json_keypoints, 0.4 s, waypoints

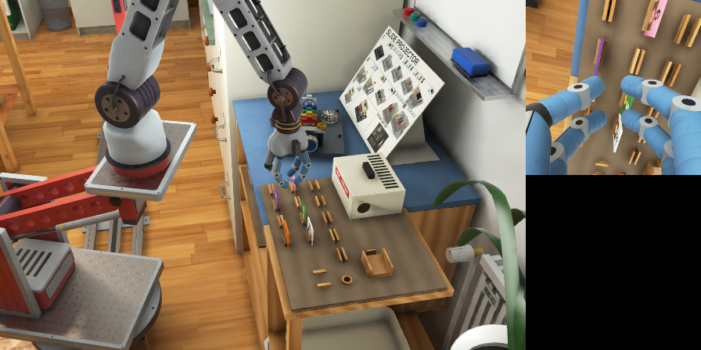R 697 -53 125, 2 2 -100, 82 57 2, 14, tips 19 -15 146, 18 15 147, -18 15 147, -18 -15 147. Base. Camera 821 -1081 924, -14 78 -61, 99 17 -1
{"arm": {"points": [694.8, -55.1, 244.6, 682.8, -63.0, 124.2, 711.0, -43.5, 125.0], "thumb": [18.7, -15.3, 146.3], "index": [18.4, 15.0, 146.7], "middle": [-18.4, 15.1, 146.8], "ring": [-18.4, -14.6, 146.6]}, "base": [0.0, 0.0, 0.000]}

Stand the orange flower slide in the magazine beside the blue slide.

{"arm": {"points": [710.7, -160.1, 224.2, 695.4, -166.0, 104.1, 727.7, -154.2, 104.4], "thumb": [18.7, -14.5, 146.3], "index": [18.4, 15.3, 146.7], "middle": [-18.4, 15.3, 146.9], "ring": [-18.4, -14.1, 146.5]}}
